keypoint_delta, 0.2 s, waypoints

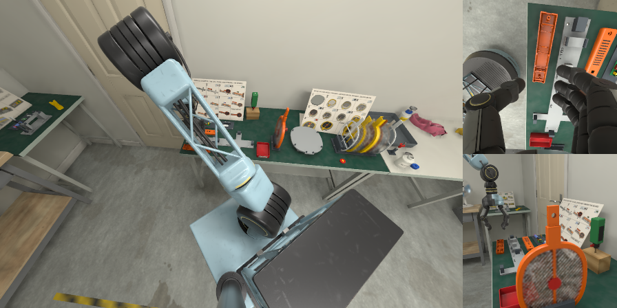R -219 761 663, 3 100 0, 7 0 100, 53, tips 0 -39 176, 30 38 178, 0 37 178, -30 37 178. Camera 912, 0 82 57, 100 0 0

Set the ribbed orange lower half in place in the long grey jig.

R494503501488500497498499505t500500500i500500500m500500500r500500500
